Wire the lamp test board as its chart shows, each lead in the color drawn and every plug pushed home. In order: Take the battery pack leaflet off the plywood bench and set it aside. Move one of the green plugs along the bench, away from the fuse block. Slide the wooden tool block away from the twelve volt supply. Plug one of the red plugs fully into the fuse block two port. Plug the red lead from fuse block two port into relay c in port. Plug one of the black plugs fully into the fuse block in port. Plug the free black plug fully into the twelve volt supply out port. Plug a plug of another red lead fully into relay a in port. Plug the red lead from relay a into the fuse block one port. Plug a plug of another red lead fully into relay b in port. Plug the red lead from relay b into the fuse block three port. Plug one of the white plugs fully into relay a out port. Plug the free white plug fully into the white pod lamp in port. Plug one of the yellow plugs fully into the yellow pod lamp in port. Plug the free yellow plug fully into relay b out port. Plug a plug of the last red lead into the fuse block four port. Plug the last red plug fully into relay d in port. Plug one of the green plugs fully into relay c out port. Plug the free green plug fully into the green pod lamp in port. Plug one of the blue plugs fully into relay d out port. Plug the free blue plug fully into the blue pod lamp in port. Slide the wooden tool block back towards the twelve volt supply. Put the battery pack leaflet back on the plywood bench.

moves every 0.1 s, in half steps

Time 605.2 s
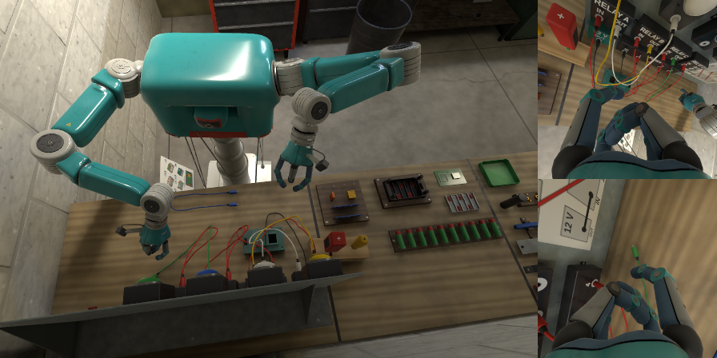C566 R415719283475580445535560572000t500522580i515500623m500492598r485500623e362662340 L516668319482580443476440424000t500478580i515500623m500508597r485500623e587632388

R492592456500514503500
R488584466500508503500
R484572476500504500500
R486552486
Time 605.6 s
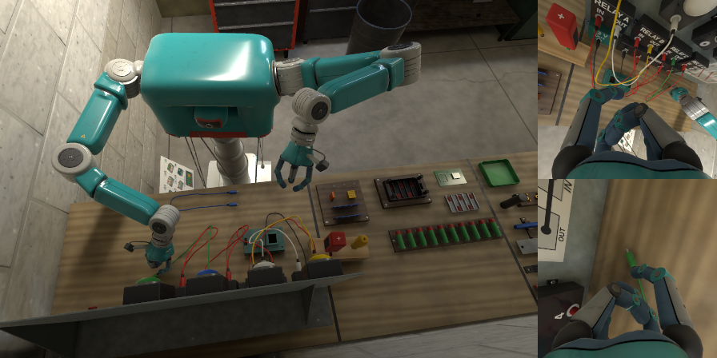C566 R412738275470580448540560569000t500522580i515500623m500493598r485500623e368674338 L516668319482580443476440424000t500478580i515500623m500507598r485500623e587632388

R491530492
R497514497
R500506500
hold
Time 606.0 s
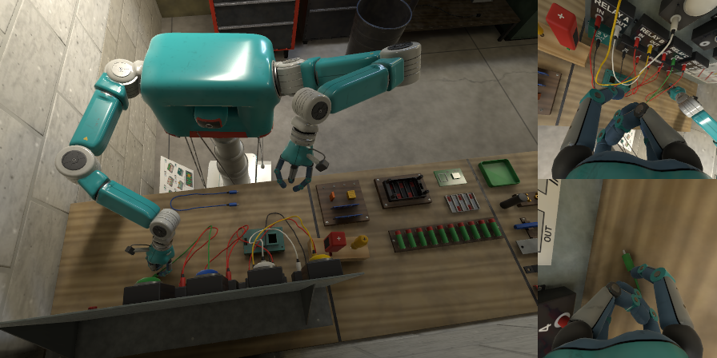C566 R411743274470580448540560569000t500522580i515500623m500493598r485500623e368677338 L516668319482580443476440424000t500478580i515500623m500508598r485500623e587632388

R499498501
hold
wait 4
R500498500
R497500497
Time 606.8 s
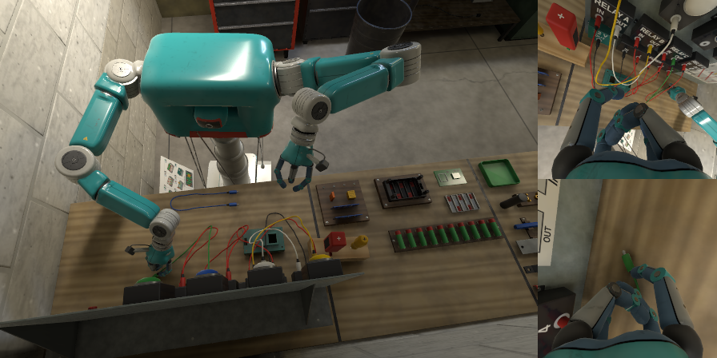C566 R411743274470580448540560569000t500522580i515500623m500493598r485500623e368677338 L516668319482580443476440424000t500478580i515500623m500507598r485500623e587632388

R494504497
R494504497
R494504497
R496504496
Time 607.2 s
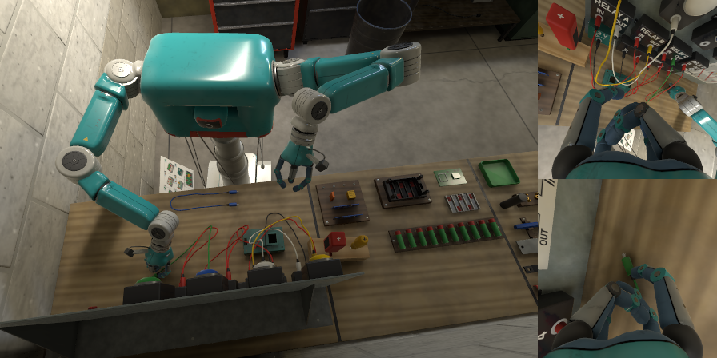C566 R409744273470580448540560569000t500522580i515500623m500492598r485500623e368678338 L516668319482580443476440424000t500478580i515500623m500508597r485500623e587632388

R496504496
R493504496
R493504496
R494504497
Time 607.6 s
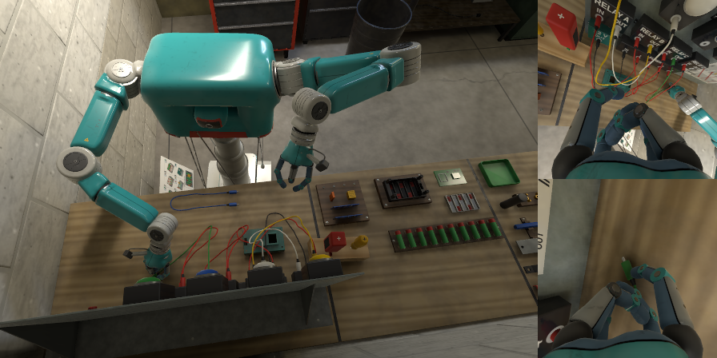C566 R408746272470580448540560569000t500522580i515500623m500493598r485500623e368679338 L516668319482580443476440424000t500478580i515500623m500507598r485500623e587632388

R496506499
R496506499
R499506499
R500506500
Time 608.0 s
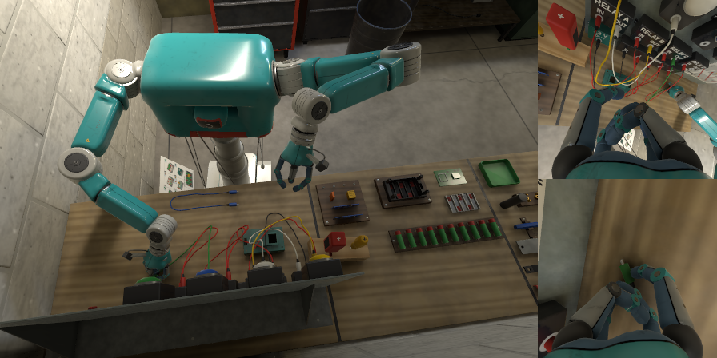C566 R407748271470580448540560569000t500522580i515500623m500493598r485500623e368680339 L516668319482580443476440424000t500478580i515500623m500508598r485500623e587632388

R500506500
R500506500
R500504503
R499496501
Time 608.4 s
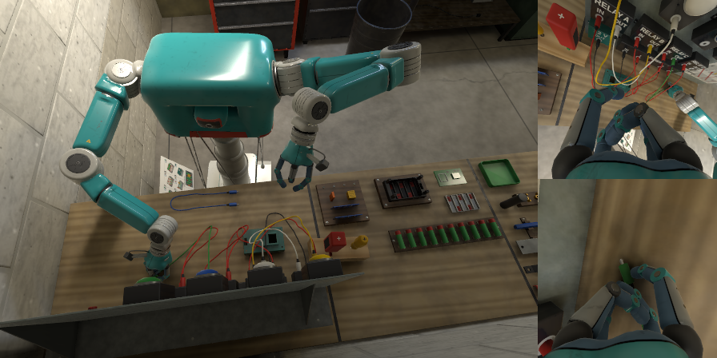C566 R407749271470580448540560569000t500522580i515500623m500492598r486500623e368681339 L516668319482580443476440424000t500478580i515500623m500508598r485500623e587632388

Ri499500501r499500501
Rr498500501
R500498503r499500501
R501498501
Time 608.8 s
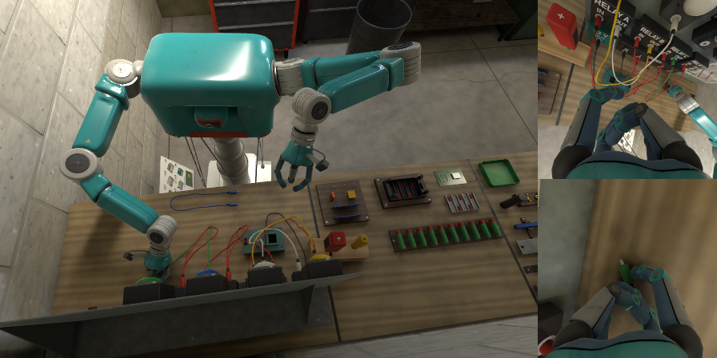C566 R407749271470580448540560569000t500522580i515500624m500493598r485500624e368681339 L516668319482580443476440424000t500478580i515500623m500507598r485500623e587632388

Ri500500499
Ri496500499r504500500
Ri483500492r516500493
Ri484500493
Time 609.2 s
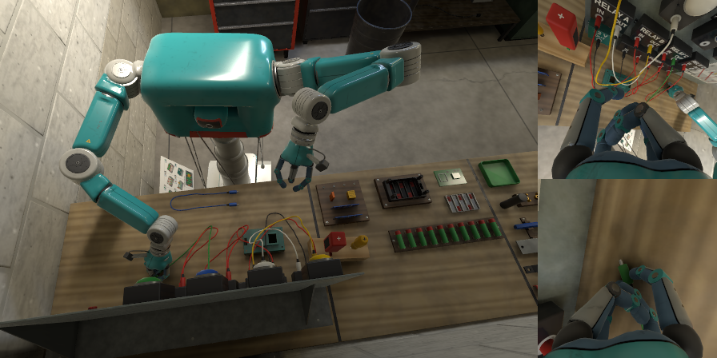C566 R408749271470580448540560569000t500522580i513500623m500493598r486500624e368681339 L516668319482580443476440424000t500478580i515500623m500508597r485500623e587632388

Ri483500491
Ri482500489
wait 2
Rr514500493
hold
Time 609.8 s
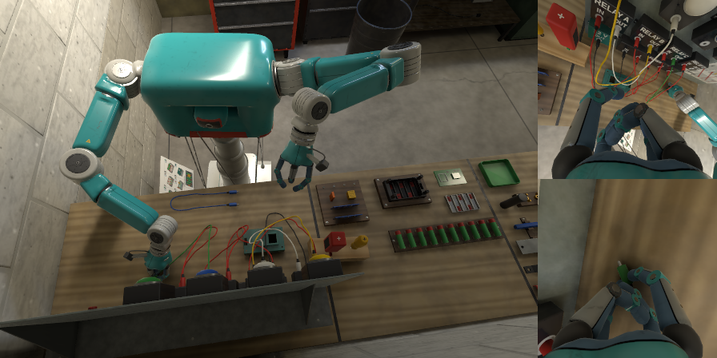C566 R407749271470580448540560569000t500522580i510500622m500493598r488500623e368681339 L516668319482580443476440424000t500478580i515500623m500507598r485500623e587632388

hold
R499476510
R497454520
R500432534499494499500
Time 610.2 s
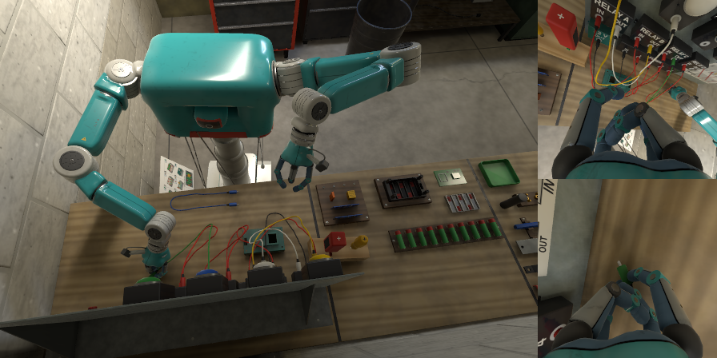C566 R407744272470580448540560569000t500522580i509500622m500492598r487500624e366678339 L516668318482580443476440424000t500478580i515500623m500508597r485500623e587632388

R503422548497486497500
R508416558497480494500
R509420562497476494500
R509422565497474494500
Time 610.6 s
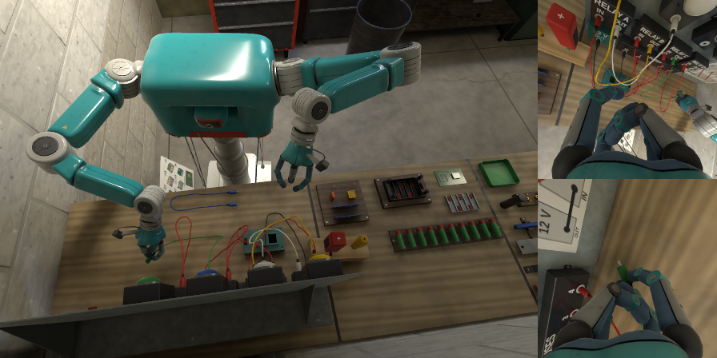C566 R409726286482579442530561573000t500522580i509500622m500493598r487500624e355667343 L516668319482580443476440424000t500478580i515500623m500507598r485500623e587632388

R511420564497474494500e452446529
R512420562499472493500
R516418558497470492500
R522416544497470492500
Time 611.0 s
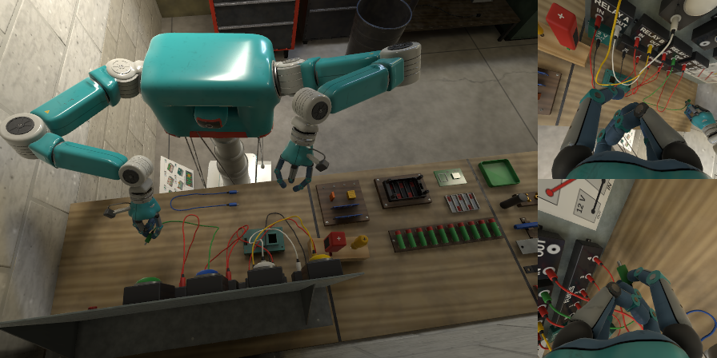C566 R413709298500578438518561577000t500522580i509500622m500493598r487500624e345657349 L516668319482580443476440424000t500478580i515500623m500508598r485500623e587632388

R526414528497468492500
R533416510500466492500
R538418495500466492500e495468514
R541422484500468492500e501474507
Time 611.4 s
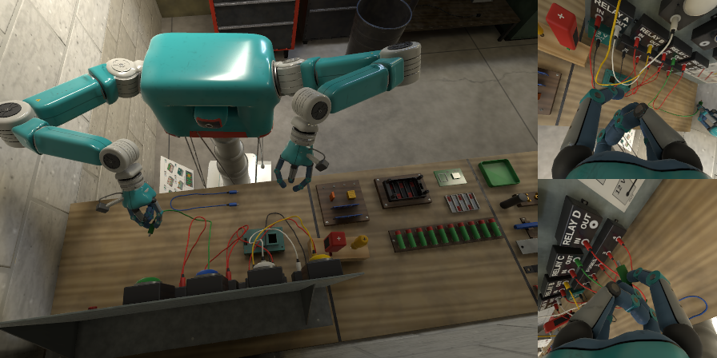C566 R420691299520577439502562579000t500522580i508500621m500493598r487500624e341650354 L516668319482580443476440424000t500478580i515500623m500507598r485500623e587632388

R542422477500468489500e510480501
R543430461501470490500
R543438444499474493500
R537462427499484496500
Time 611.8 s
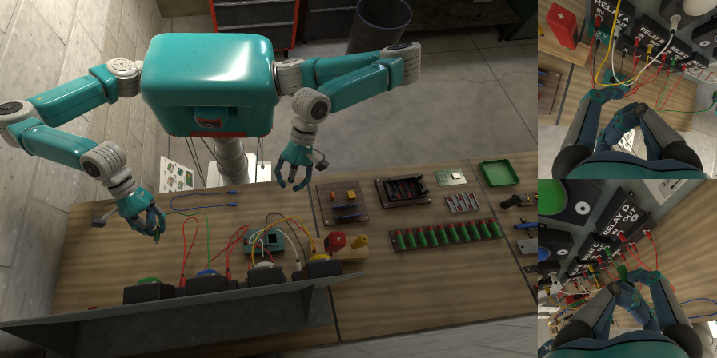C566 R430677289536575445490562578000t500522580i508500621m500493598r487500624e345647352 L516668319482580443476440424000t500478580i515500623m500507598r485500623e587632388

R529482419
R522494418499498499500
R515496428
R508498446
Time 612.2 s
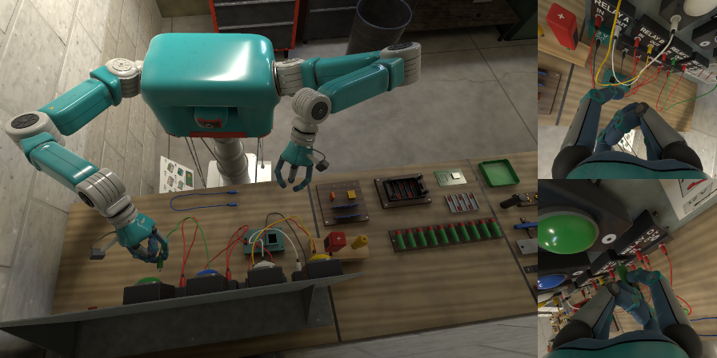C566 R434676273538575446489562578000t500522580i508500621m500492598r487500624e356649345 L516668319482580443476440424000t500478580i515500623m500508597r485500623e587632388

R505498466
R503498483
R500496494
R499496499
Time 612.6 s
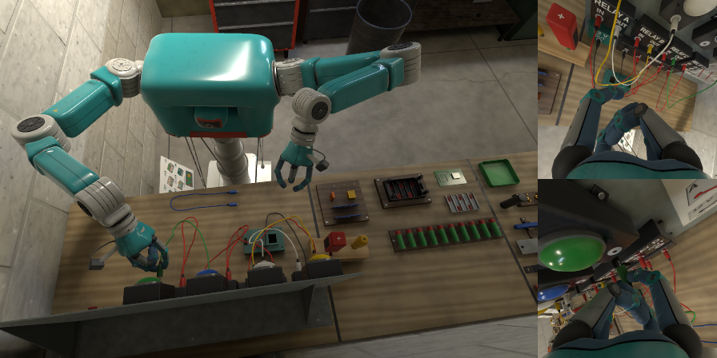C566 R435677269538575445489562578000t500522580i508500621m500493598r487500624e360650344 L516668319482580443476440424000t500478580i515500623m500507598r485500623e587632388

hold
hold
hold
hold
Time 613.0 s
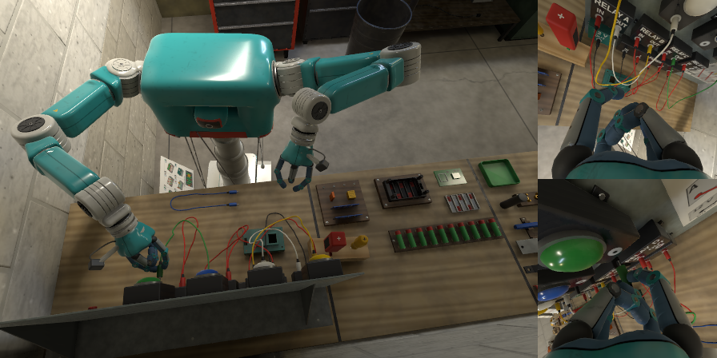C566 R435677269538575445489562577000t500522580i508500621m500493598r487500624e360650344 L516668319482580443476440424000t500478580i515500623m500508598r485500623e587632388

hold
hold
R500496500501500501500
R499496496504502501500
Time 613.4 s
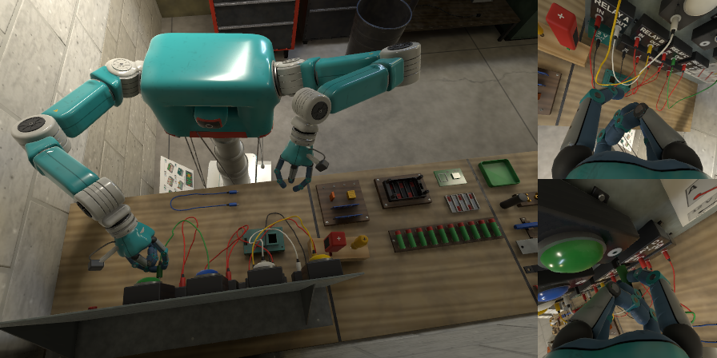C566 R435677268537575446489562578000t500522580i508500621m500493598r487500624e360650344 L516668319482580443476440424000t500478580i515500623m500507598r485500623e587632388

R500494494
R500494494503502500500
R500494494503502500500
R499494493503504500500
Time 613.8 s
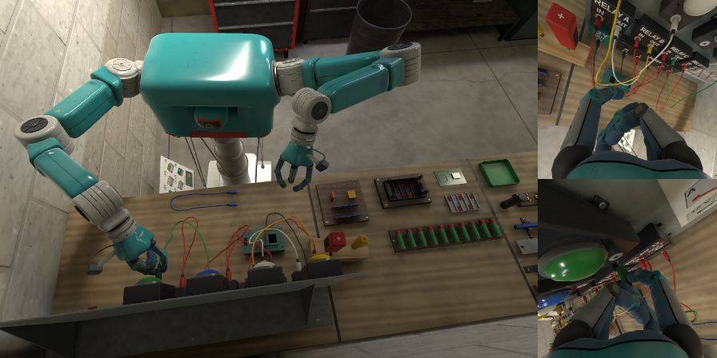C566 R435676267536577447490560580000t500522580i508500621m500493598r487500624e362650343 L516668319482580443476440424000t500478580i515500623m500507598r485500623e587632388

R500496494
R500496494
hold
R500496500
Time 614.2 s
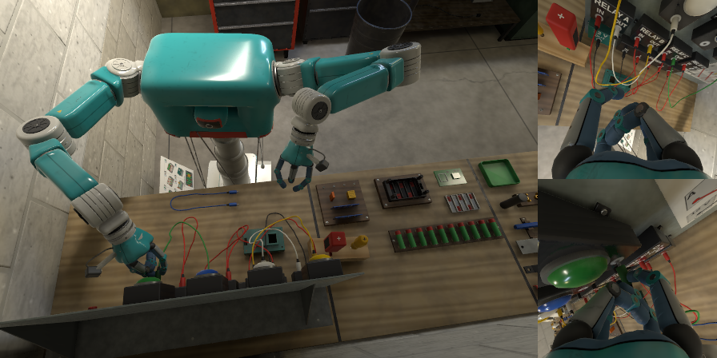C566 R434676266536577447491559580000t500522580i508500621m500492598r487500624e364650342 L516668319482580443476440424000t500478580i515500623m500508597r485500623e587632388

hold
hold
R501498499
R500498497
hold
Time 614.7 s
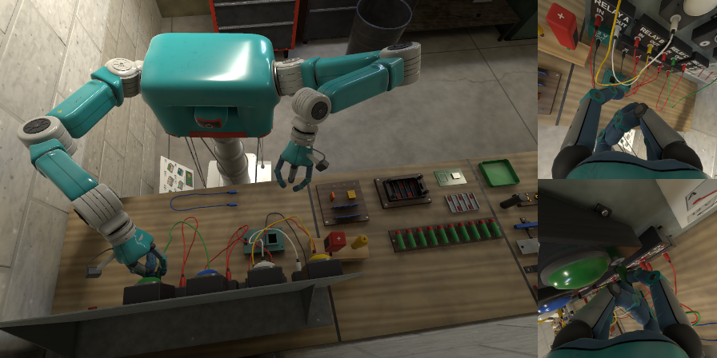C566 R435676265536577447491559580000t500522580i508500621m500493598r487500624e364650342 L516668319482580443476440424000t500478580i515500623m500507598r485500623e587632388

hold
hold
R501498499501500499500
R500498497501500496500
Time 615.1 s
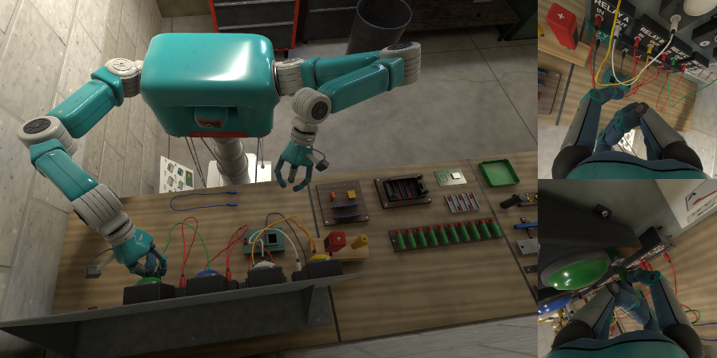C566 R435676265536577447491559580000t500522580i508500621m500493598r487500624e364650342 L516668319482580443476440424000t500478580i515500623m500508598r485500623e587632388

R499498496501500487500
R496498496503500477500
R496500496504500470500
R499502496504500465500
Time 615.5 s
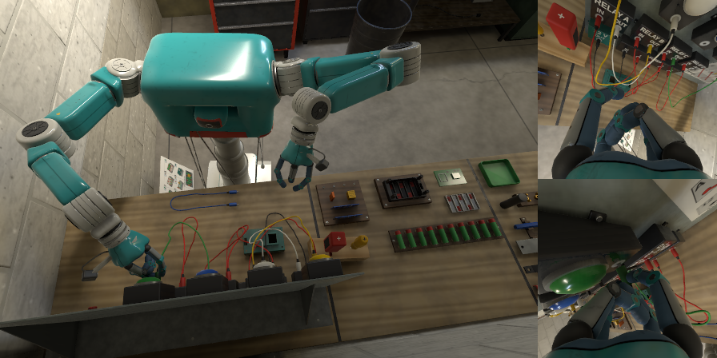C566 R434676264547572449500558582000t500522580i507500621m500493598r486500624e360654342 L516668319482580443476440424000t500478580i515500623m500507598r485500623e587632388

R499502496501500482500
R501498496497500511500
R506494497496500533500
R507494496495500537500
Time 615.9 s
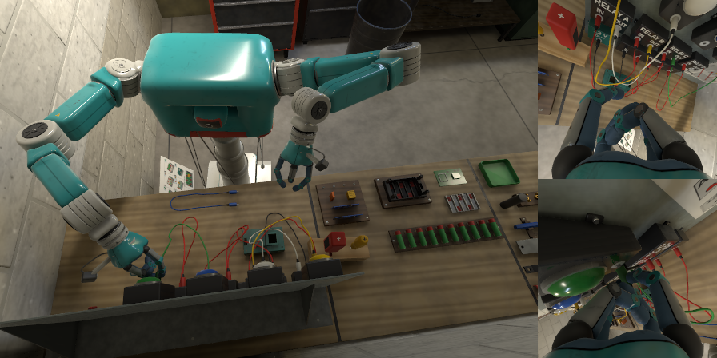C566 R434676264545573449498558581000t500522580i507500621m500493598r486500624e361654342 L516668319482580443476440424000t500478580i515500623m500508598r485500623e587632388

R506494497496500527500
R503496497497500514500
hold
hold
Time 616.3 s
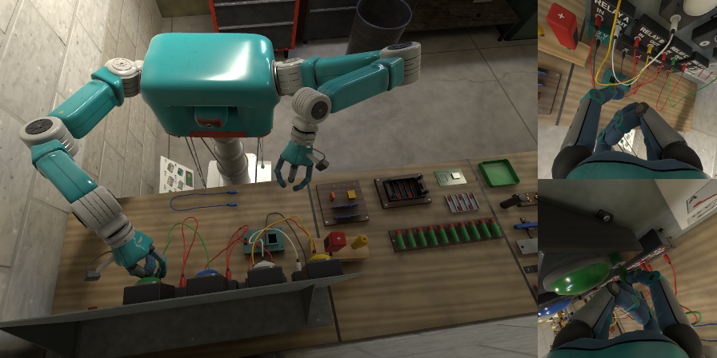C566 R434676264536577447491559580000t500522580i507500621m500492598r486500624e365650342 L516668319482580443476440424000t500478580i515500623m500508598r485500623e587632388

Ri489500493m500491493r512500494
Ri509500500m500491489r497500500
Rr495500500
Ri509500499r495500500
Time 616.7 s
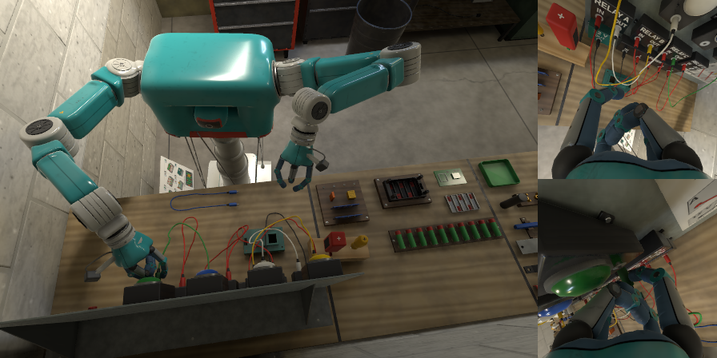C566 R435676263536577447491559580000t500522580i513500620m500493599r483500624e365650342 L516668319482580443476440424000t500478580i515500623m500507598r485500623e587632388

Ri510500500r497500500
Ri504500502r501500500
Ri501500503r502500499
hold
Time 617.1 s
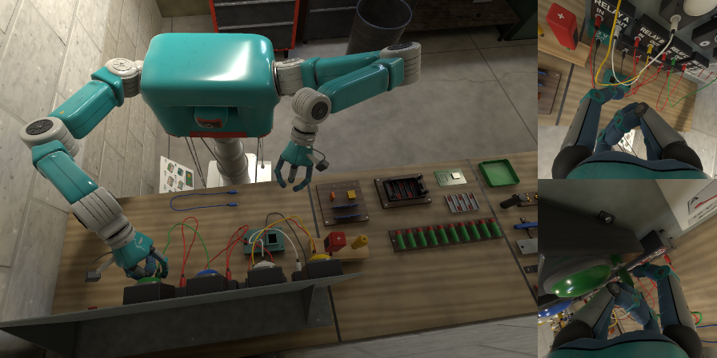C566 R435676263536577447491559580000t500522580i518500622m500493598r483500624e366650342 L516668319482580443476440424000t500478580i515500623m500508597r485500623e587632388

hold
hold
Ri499500501
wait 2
R500498506500504500500
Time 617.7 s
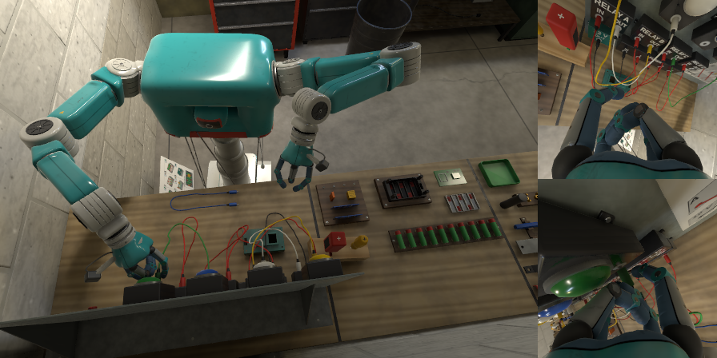C566 R435676263535577447491559580000t500522580i517500623m500493598r484500623e366650342 L516668319482580443476440424000t500478580i515500623m500507598r485500623e587632388

R502498510501510499500
R502498510501512499500
R502498510500512500500
R502498510500512500500
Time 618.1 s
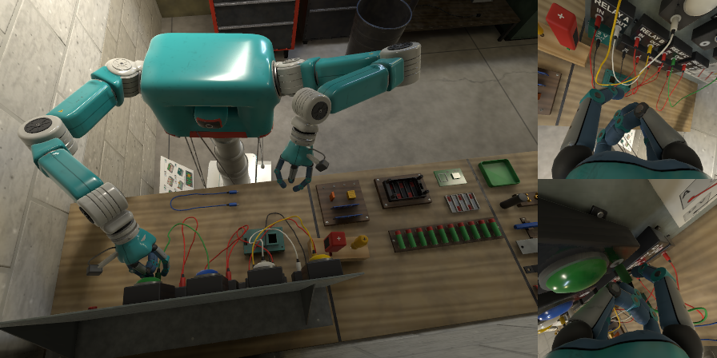C566 R435676265531577445498559581000t500522580i517500623m500493598r484500623e365649342 L516668319482580443476440424000t500478580i515500623m500508597r485500623e587632388

R502498510500512500500
R502498510500512500500
R500496508500510500500
R500496506
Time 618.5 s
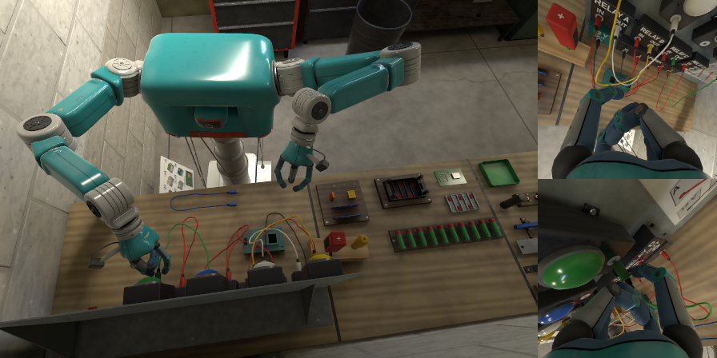C566 R435676267527577443505558581000t500522580i517500623m500493598r484500623e365648343 L516668319482580443476440424000t500478580i515500623m500507598r485500623e587632388

hold
hold
Ri492500500r508500500
Ri481500490r519500490
Ri481500490r519500489
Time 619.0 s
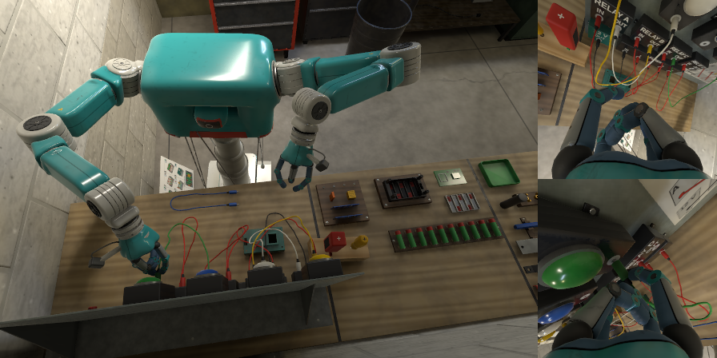C566 R435677267527577443505558581000t500522580i509500621m500493598r491500621e365648343 L516668319482580443476440424000t500478580i515500623m500508598r485500623e587632388

Ri482500488r518500488
Ri482500488r517500488
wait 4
R501496499
R503496497
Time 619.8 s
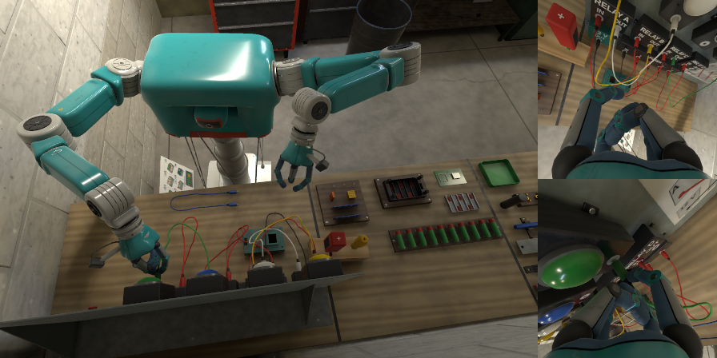C566 R435677267527577443505558581000t500522580i509500621m500493598r492500621e366648343 L516668319482580443476440424000t500478580i515500623m500507598r485500623e587632388

R501496493501500493500
R501498490503500486500
R498498487503500477500
R497498486502502472500
